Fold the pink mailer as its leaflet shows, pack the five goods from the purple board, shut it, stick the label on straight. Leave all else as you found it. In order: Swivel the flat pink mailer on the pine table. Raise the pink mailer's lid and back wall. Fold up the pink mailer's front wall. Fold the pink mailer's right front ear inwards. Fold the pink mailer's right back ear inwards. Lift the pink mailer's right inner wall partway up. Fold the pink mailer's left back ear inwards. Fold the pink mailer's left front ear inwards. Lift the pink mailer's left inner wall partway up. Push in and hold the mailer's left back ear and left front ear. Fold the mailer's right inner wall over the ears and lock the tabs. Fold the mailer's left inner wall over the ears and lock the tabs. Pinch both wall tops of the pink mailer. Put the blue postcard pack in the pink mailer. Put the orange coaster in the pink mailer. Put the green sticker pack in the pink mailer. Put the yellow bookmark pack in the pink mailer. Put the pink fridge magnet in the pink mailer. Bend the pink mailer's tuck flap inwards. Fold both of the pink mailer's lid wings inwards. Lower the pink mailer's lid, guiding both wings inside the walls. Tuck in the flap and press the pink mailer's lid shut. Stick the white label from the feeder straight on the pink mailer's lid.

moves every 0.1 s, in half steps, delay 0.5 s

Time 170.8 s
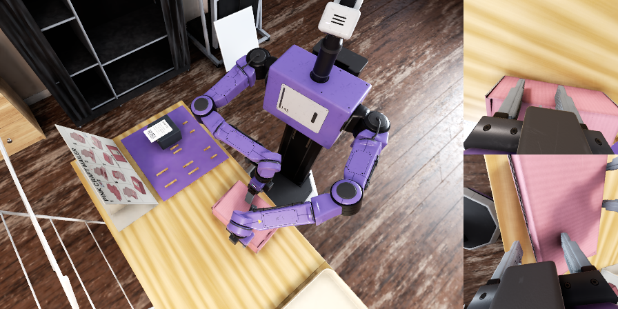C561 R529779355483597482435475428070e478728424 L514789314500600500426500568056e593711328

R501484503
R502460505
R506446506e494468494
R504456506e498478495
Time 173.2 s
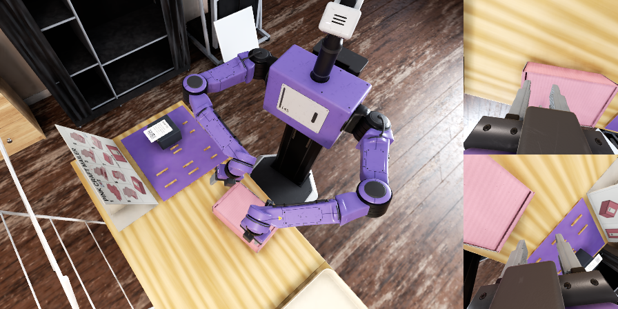C561 R490765365459591509409460496052e470705432 L525768312500600500427500568036e607699323

R399494560502576524500e499484508
R400498562501576522500e498490506
R403502566500576523500e498494506
R406506569500576523500e496502505
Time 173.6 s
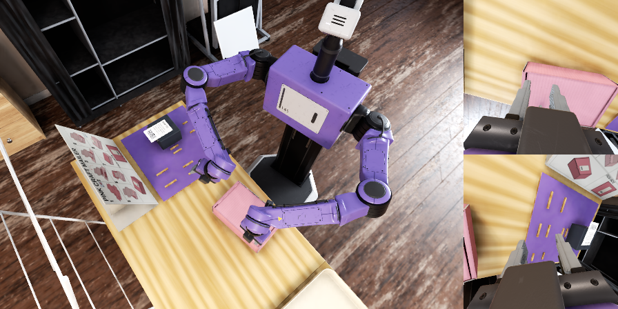C561 R471761372457585530423448537052e470697434 L525769311500600500427500568036e607699323

R411510573502576524500e496510505
R412514575500576523500e494516506
R415520578500576523500e492524504
R419522580500576523500e493528502
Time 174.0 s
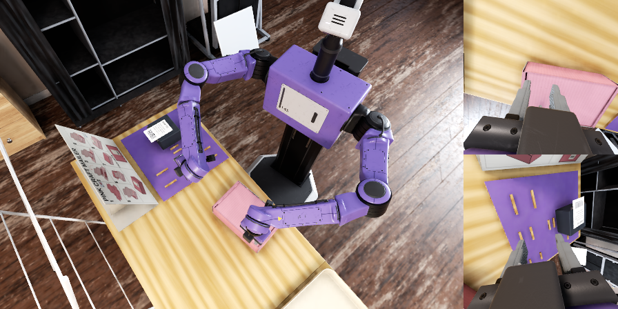C561 R452760382465579550456439566052e470694436 L525769311500600500427500568036e607699323

R422528583501576522500e494540500
R426530584501574522500e496546501
R430536586501568522500e494558500
R435536583500556519500e493560502
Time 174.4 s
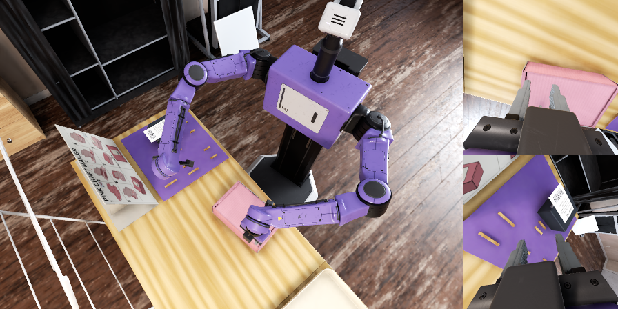C561 R436761394481575563500435576052e469695436 L525769311500600500427500568036e607699323

R448532571500536513500
R463524551
R482512528
hold
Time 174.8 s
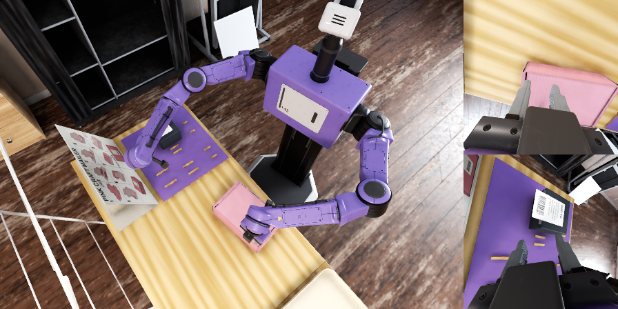C561 R422766409503574568543438566052e468702436 L525769311500600500427500568036e607699323

hold
hold
R502510507
R503520516
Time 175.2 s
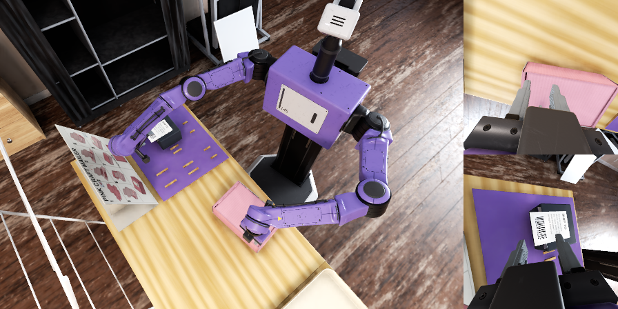C561 R412772422515574565564443551052e467711437 L525769311500600500427500568036e607700323

R507528524
R507528524
R508528524
R507526524
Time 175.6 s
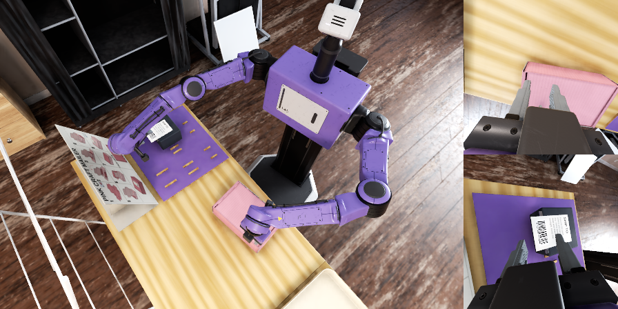C561 R411773423514574565564443551052e467711438 L525769311500600500427500568036e607700323

R505518515
hold
hold
R500500500
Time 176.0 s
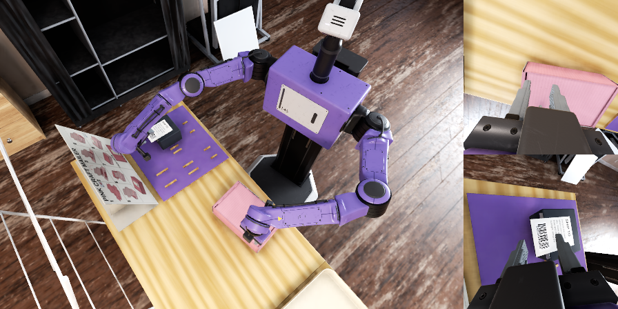C561 R412777427514574565564443551052e465710442 L525769311500600500427500568036e607700323

R500500500500500500460
R500500500500500500460
R500500500500500500460
R502500501500500500486
